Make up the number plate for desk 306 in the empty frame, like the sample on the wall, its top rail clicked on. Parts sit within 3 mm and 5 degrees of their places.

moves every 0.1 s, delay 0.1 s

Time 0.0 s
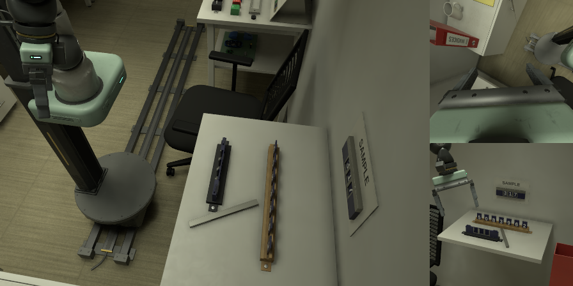C552 R411618371484593468466525591110e377557469

hold
B500495500
B500482500
B500466500
B501454500
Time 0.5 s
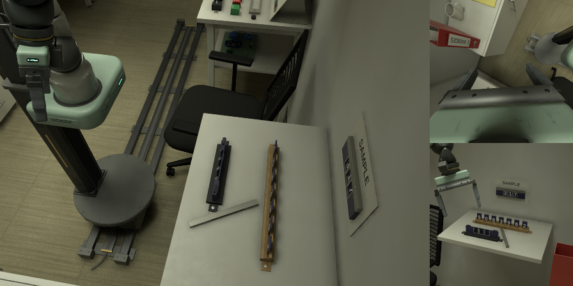C552 R410618366484593468466525591110e377557466

B501450500
B500453500
B500462500
B501477500
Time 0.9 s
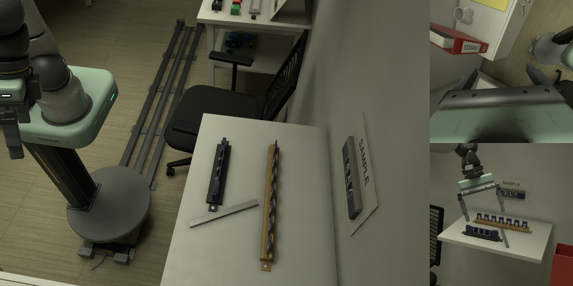C552 R406618345484593468466525591110e374557446

hold
hold
hold
hold
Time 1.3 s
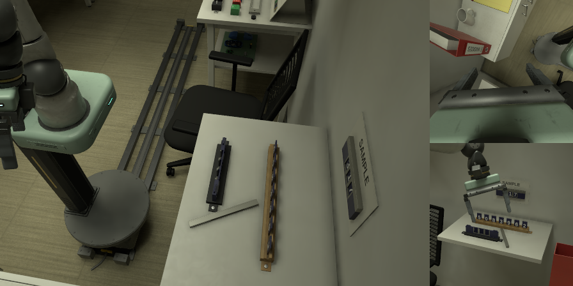C552 R406618342484593468466525591110e373557440

hold
hold
R508503501500500500460
R517506503500499500460
R530511505501496501460
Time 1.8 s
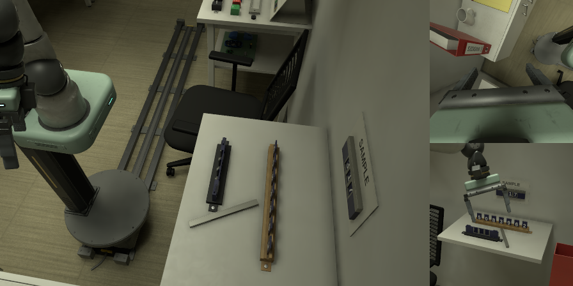C552 R407618342484593468466525591095e373557440

R539515506501493502460
R546518507502489503471
R548519508502486503500
R548520508502485503500
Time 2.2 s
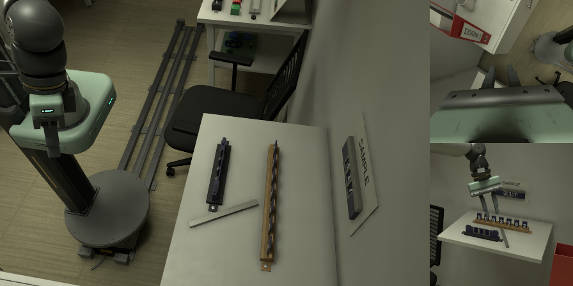C552 R423624344484593468456522587026e377557433

R548520508501486504500
R548520508501487504500
R548520508501487503500
R548520507501487503500
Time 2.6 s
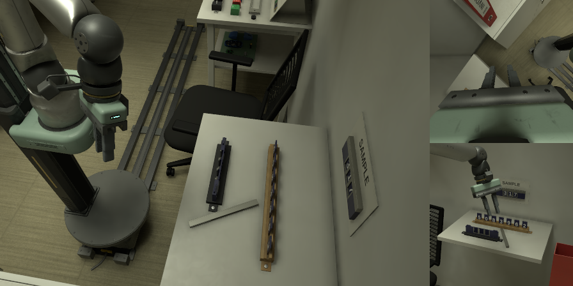C552 R445633348485593467437517576026e385558423

R548520508501488503500
R548521508501488503500
R547521507500488503500
R547521507500488503500
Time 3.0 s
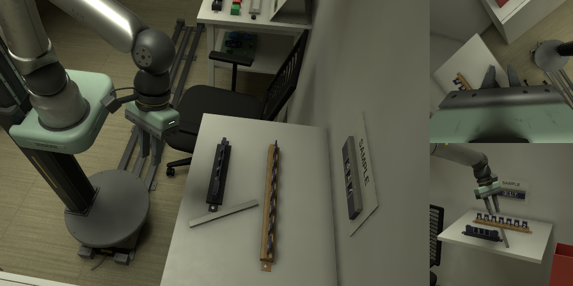C552 R466642351487593466423512563026e397562413

R548521507500488503500e532518479
R548521507500488503500
R547521507500487503500
R547521508499486503500
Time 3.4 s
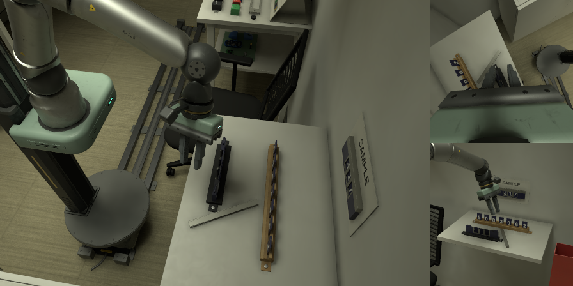C552 R487651354488593464413508548026e412570404

R547521507499486503500
R547521506499485504500
R546522505498485504500
R541520505498489502500
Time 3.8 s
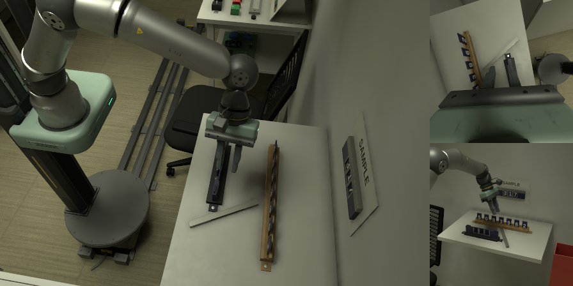C552 R508661357491592461404502528026e429582399

R534518504499494501500
R524513502
R515509501500499500500
R506504501
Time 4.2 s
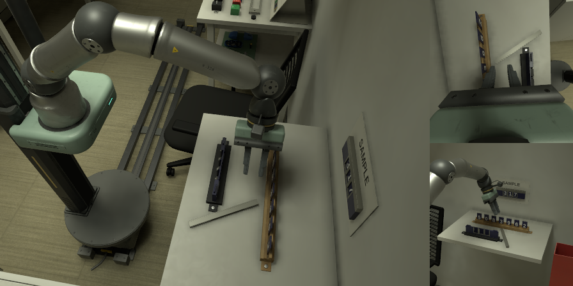C552 R523669359492591459401500517026e441593399

hold
R500500500
hold
R501500500
R506502498
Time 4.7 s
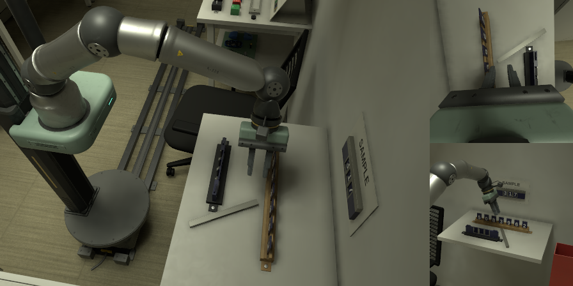C552 R525670359493591459401500517026e442595399

R512504496
R520508492
R524512490
R520519492
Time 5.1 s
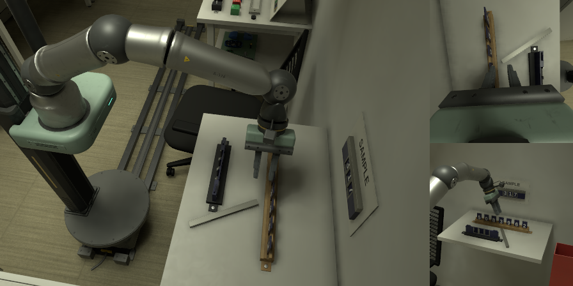C552 R530671357493591459401500517026e447601398

R513522496
R506518498
R502512499
R500505500
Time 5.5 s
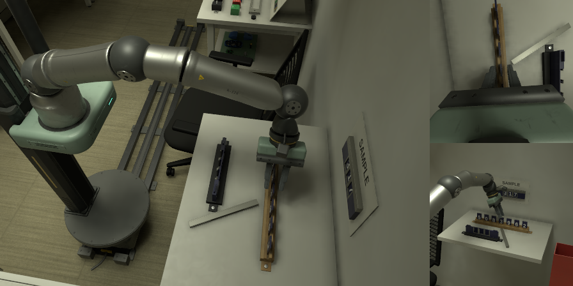C552 R536680355493591459401499517026e453612398

hold
hold
hold
R500500500500500500474
hold
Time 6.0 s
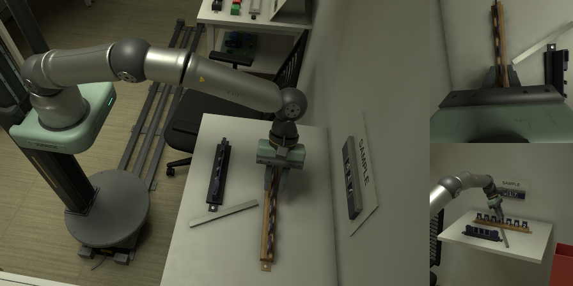C552 R536681355493591459401500517026e453612398

hold
hold
R500495500
R500487500
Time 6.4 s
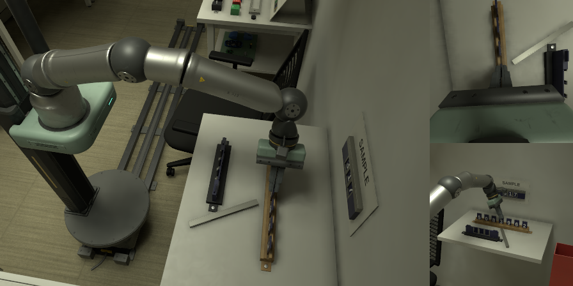C552 R536681355493591459401500517002e453612398

R497478502
R493472506
R485475513e483472501
R474486523
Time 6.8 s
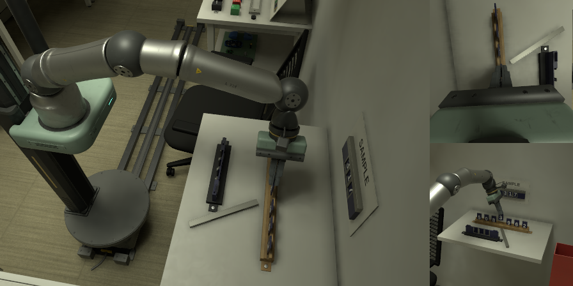C552 R535672356493591459401500516002e451607399

R465495530
R461498535
R460500535
R460501535
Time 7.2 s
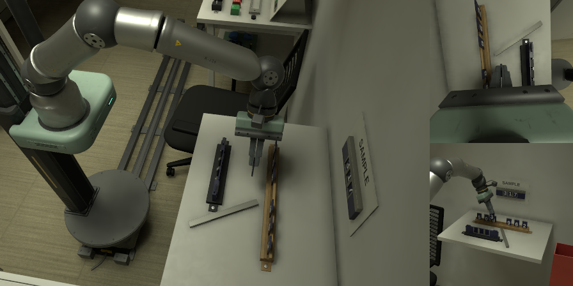C552 R521669368494591458401500516002e439589402

R464502532
R471503526
R481506517
R491510508
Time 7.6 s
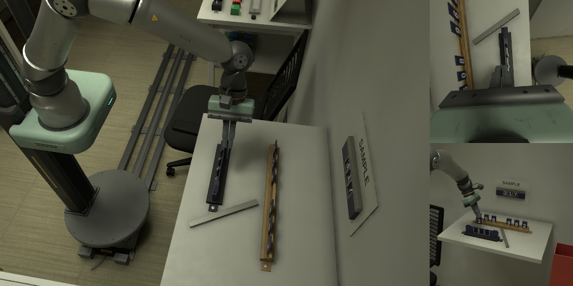C552 R505669382493591458401500516002e428577409

R497509502
R499505500
hold
hold
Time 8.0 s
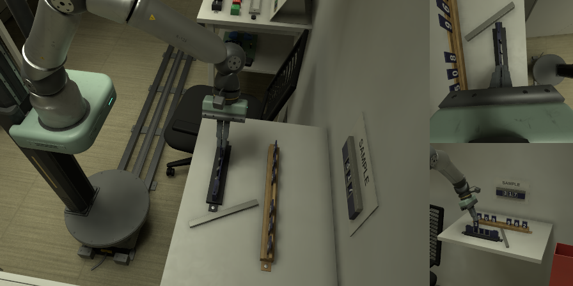C552 R503673384493591459401500517002e427577409

R501501500
R501503500
R501507500
R500512500
R500515500
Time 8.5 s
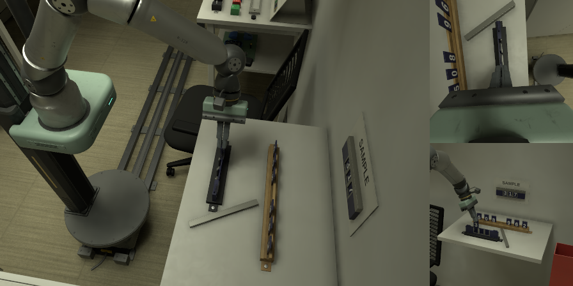C552 R503674384493591459401500517002e428577409

R500516500
R500514500
R500511500
R500506500
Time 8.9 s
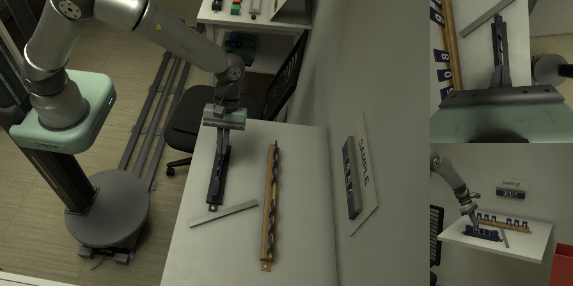C552 R503681384493591459401500517002e431579409

hold
hold
R500500500500500500523
hold
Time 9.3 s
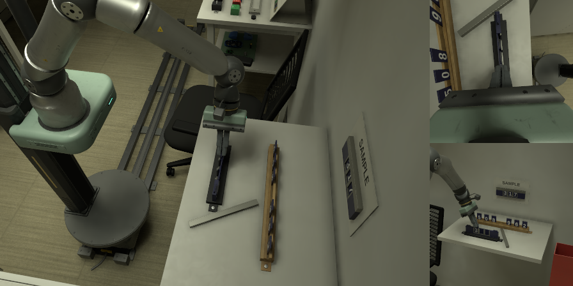C552 R503682384493591459401500517002e431580408

hold
hold
R500496500
R500489500
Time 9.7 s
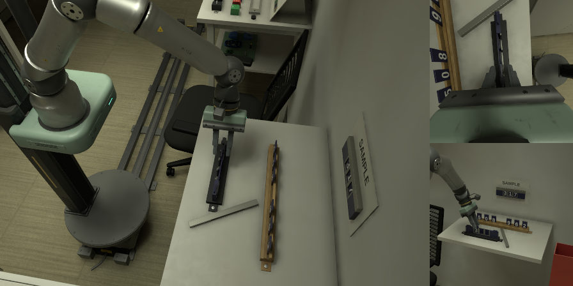C552 R503682384493591459401500516025e431580408

R503483499
R509481498
R521486497
R535493495501500500500e521520492
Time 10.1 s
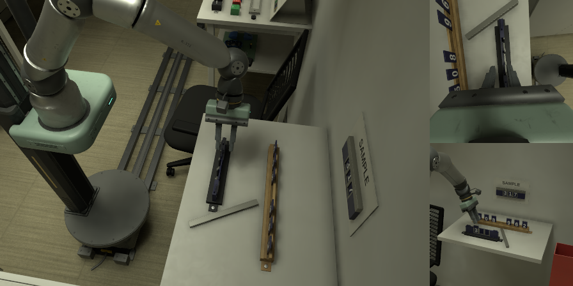C552 R506675383493591459401500516025e430579409

R545498493e529529491
R549499492
R548500494500500499500
R545501494501500499500
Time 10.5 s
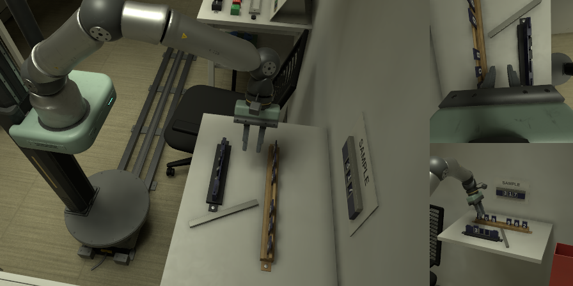C552 R526673380493591460401499517025e442590406

R536506494
R525515496
R513517498
R505515499
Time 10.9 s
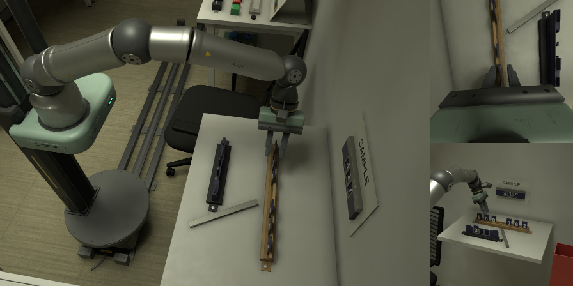C552 R539678378493592461401500517025e454606407

R501510500
hold
hold
hold
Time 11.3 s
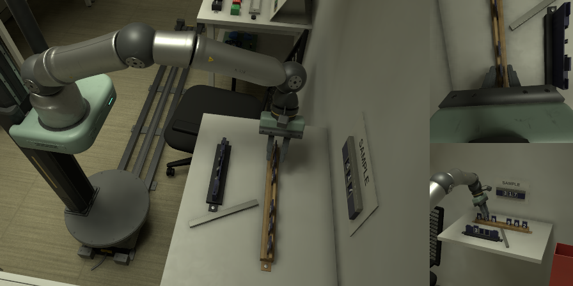C552 R540681378493592461401500517025e455609407

hold
R500500500500500500474
hold
hold
hold
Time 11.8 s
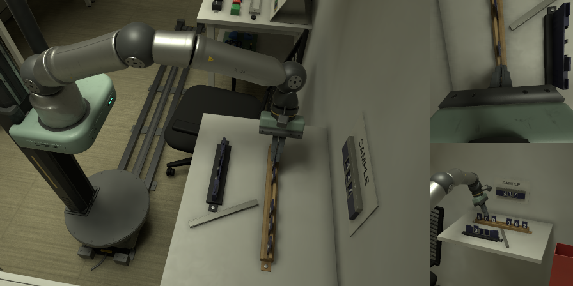C552 R540681378493592461401500517002e455609407

R500499499
R500493499
R499484500
R496476501
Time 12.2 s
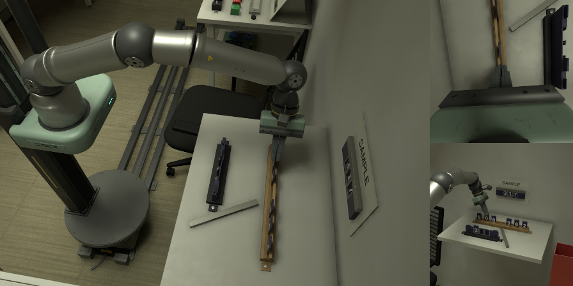C552 R540679378493592461401500517002e455609407

R490473500
R478479498
R465488497
R456496497
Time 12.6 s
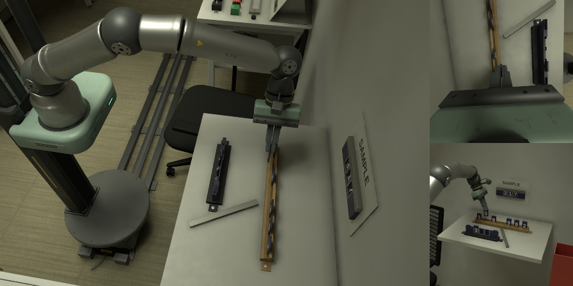C552 R533669378494592460401500516002e450600407

R452499497e463463493
R451500497
R453500496
R462502498
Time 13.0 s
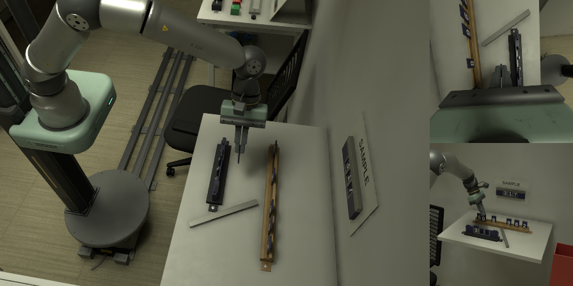C552 R512669376494592460401501517002e434583405

R472505498
R485508499
R494510499
R499507500
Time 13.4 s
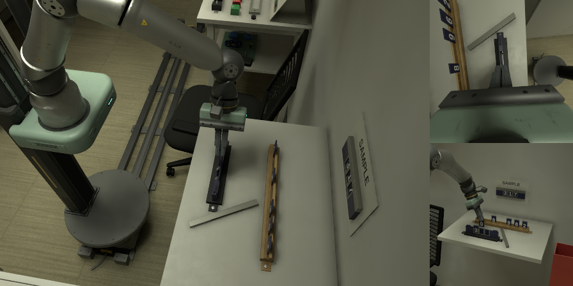C552 R502671376494592461401500517002e425576406

R500502500
hold
hold
R501501500
R501503500
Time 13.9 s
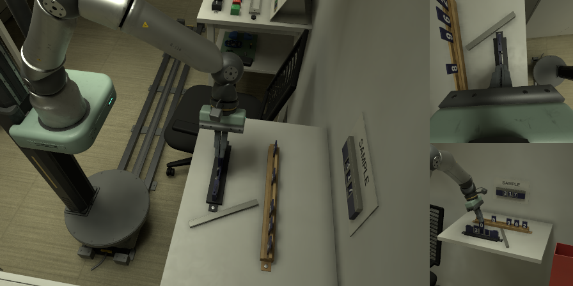C552 R501673376493592461401500517002e425577405

R500508499
R500512499
R500515500
R500516500
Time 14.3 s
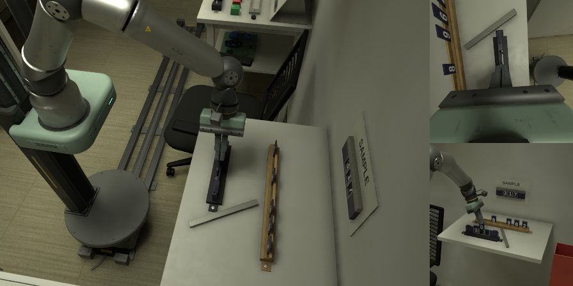C552 R502676375494592461401500517002e427578405

R500514500
R500511500
R499507500
R500502500
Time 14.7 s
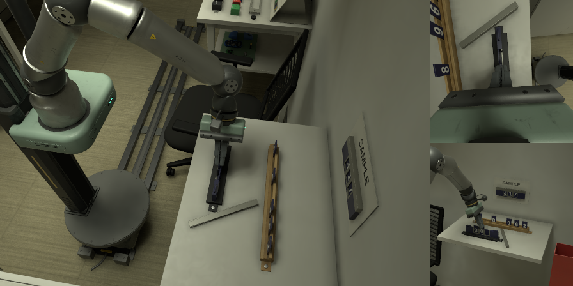C552 R502682375493592461401500517002e429580404

R500500500
hold
R500500500500500500523
hold
hold
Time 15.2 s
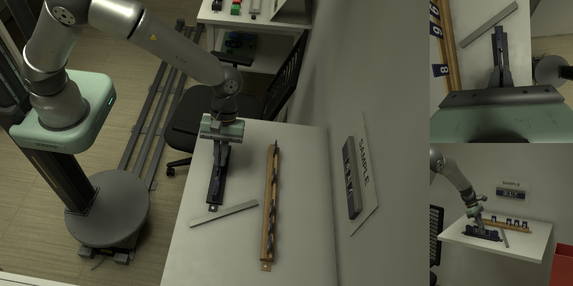C552 R501682375493592461401500517022e429580404

hold
R500499500
R500492500
R501484499
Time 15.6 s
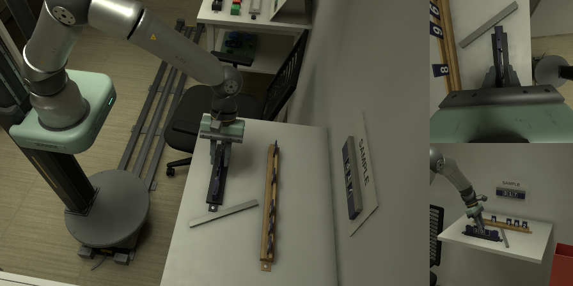C552 R501682375493592461401500517025e429580404

R505481493
R510483485
R519490473499500500500
R526496463498500500500
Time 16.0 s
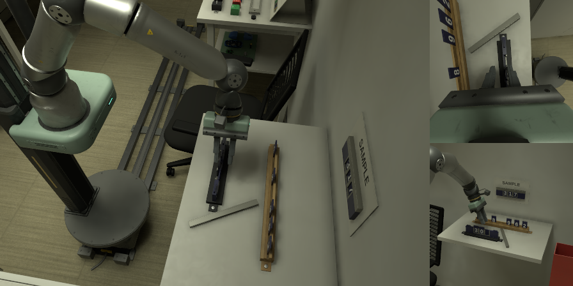C552 R505674371494592461401500517025e428579404

R529500457498500501500
R530500455
R531499456498500500500
R531499456
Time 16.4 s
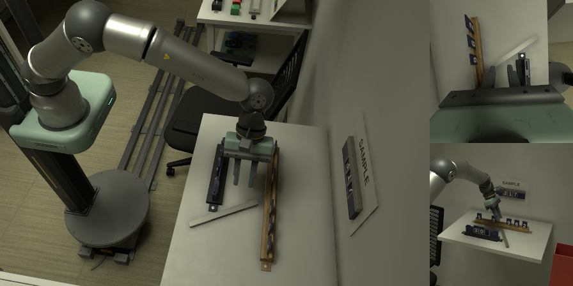C552 R518674352492591459401499517025e437590396

R530499458498499500500
R527502461
R520509471498500499500
R512517482
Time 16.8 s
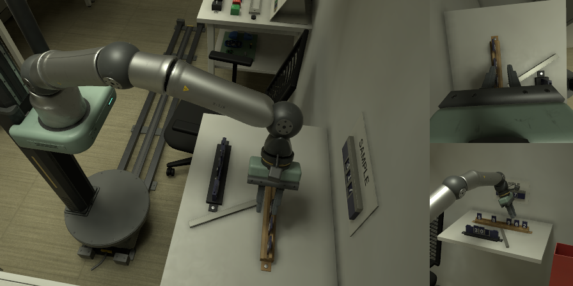C552 R530674334492590457401499517025e448610391

R507517492
R503514497
R501508499
hold
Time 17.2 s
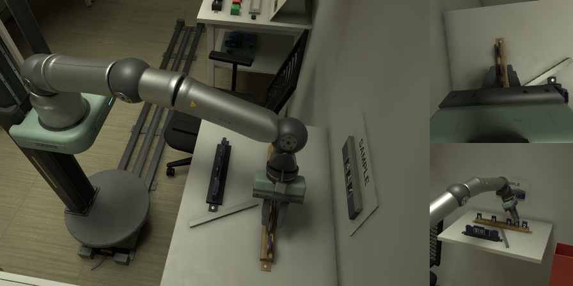C552 R532681331493590456401500517025e452619389

R500500501
hold
hold
R500500500500500500474
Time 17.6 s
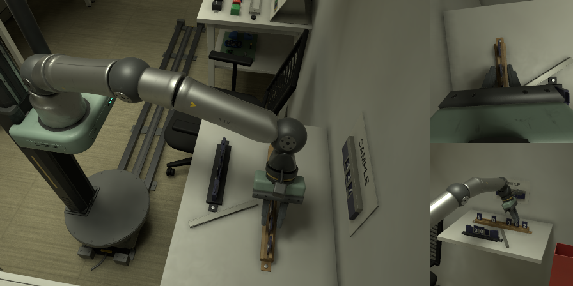C552 R532681331493589456401500517025e452619389

hold
hold
hold
R500499500
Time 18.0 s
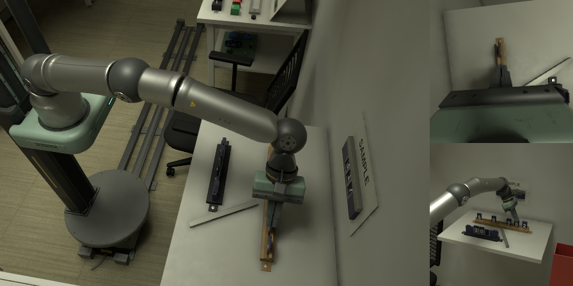C552 R532681331493589456401500517002e452619389

R500493500
R500485500
R497476503
R494472507
